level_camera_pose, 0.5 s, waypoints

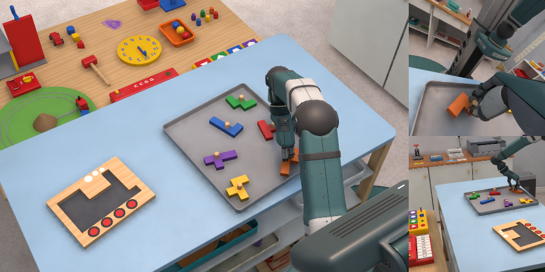R 253 1233 969, 13 99 2, -4 3 -100, 7, tips 15 35 124, 24 55 126, 6 58 125. Base. Camera 1277, 0 77 64, 100 0 0
R563808492513599502496503400007t500500500i500500500m500500500 B500500500

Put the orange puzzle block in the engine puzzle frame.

R547794489534592518478526406000t501507498i499497498m500497499
